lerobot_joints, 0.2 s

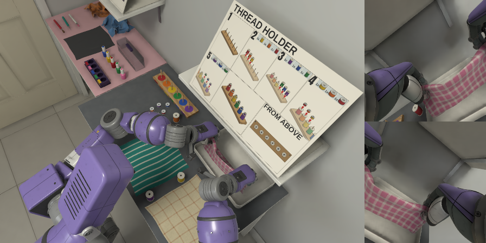R joints 149 48 -78 101 -121 82 -123, 680 -197 147, 29 -3 -96, 95 -9 29, 1, tips 16 42 121, 21 57 124, 4 58 124, -12 55 122. L joints 144 18 -71 86 51 -85 58, 697 -9 147, 29 -3 -96, -95 9 -29, 0, tips 15 -42 122, 21 -56 124, 4 -57 124, -12 -54 122. Torso joints 130. Base. Camera 274 -368 1081, 34 45 -83, 79 -61 0
{"right_j1.pos": 149.0, "right_j2.pos": 47.8, "right_j3.pos": -77.8, "right_j4.pos": 100.5, "right_j5.pos": -120.9, "right_j6.pos": 81.9, "right_j7.pos": -123.4, "right_grip.pos": 1, "right_thumb_x.pos": 15.9, "right_thumb_y.pos": 41.9, "right_thumb_z.pos": 121.5, "right_index_x.pos": 21.0, "right_index_y.pos": 56.7, "right_index_z.pos": 123.7, "right_middle_x.pos": 4.0, "right_middle_y.pos": 58.4, "right_middle_z.pos": 124.1, "right_ring_x.pos": -12.1, "right_ring_y.pos": 55.0, "right_ring_z.pos": 122.0, "left_j1.pos": 143.9, "left_j2.pos": 17.9, "left_j3.pos": -71.4, "left_j4.pos": 85.9, "left_j5.pos": 51.2, "left_j6.pos": -85.3, "left_j7.pos": 58.0, "left_grip.pos": 0, "left_thumb_x.pos": 15.3, "left_thumb_y.pos": -41.5, "left_thumb_z.pos": 121.9, "left_index_x.pos": 21.1, "left_index_y.pos": -55.5, "left_index_z.pos": 124.1, "left_middle_x.pos": 3.7, "left_middle_y.pos": -57.0, "left_middle_z.pos": 124.0, "left_ring_x.pos": -12.4, "left_ring_y.pos": -53.5, "left_ring_z.pos": 122.0, "t1.pos": 129.8, "forward.pos": 0.0, "left.pos": 0.0, "turn_left.pos": 0.0}

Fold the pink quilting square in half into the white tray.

{"right_j1.pos": 147.4, "right_j2.pos": 48.5, "right_j3.pos": -78.3, "right_j4.pos": 101.4, "right_j5.pos": -121.5, "right_j6.pos": 81.0, "right_j7.pos": -122.7, "right_grip.pos": 0, "right_thumb_x.pos": 16.0, "right_thumb_y.pos": 45.4, "right_thumb_z.pos": 120.1, "right_index_x.pos": 20.8, "right_index_y.pos": 53.8, "right_index_z.pos": 122.7, "right_middle_x.pos": 4.0, "right_middle_y.pos": 57.7, "right_middle_z.pos": 123.4, "right_ring_x.pos": -12.1, "right_ring_y.pos": 55.0, "right_ring_z.pos": 122.0, "left_j1.pos": 142.7, "left_j2.pos": 18.2, "left_j3.pos": -72.3, "left_j4.pos": 86.6, "left_j5.pos": 50.8, "left_j6.pos": -84.5, "left_j7.pos": 58.9, "left_grip.pos": 0, "left_thumb_x.pos": 16.3, "left_thumb_y.pos": -46.6, "left_thumb_z.pos": 120.0, "left_index_x.pos": 20.8, "left_index_y.pos": -51.9, "left_index_z.pos": 122.9, "left_middle_x.pos": 3.8, "left_middle_y.pos": -55.4, "left_middle_z.pos": 123.4, "left_ring_x.pos": -12.4, "left_ring_y.pos": -53.4, "left_ring_z.pos": 122.0, "t1.pos": 130.0, "forward.pos": 0.0, "left.pos": 0.0, "turn_left.pos": 0.0}
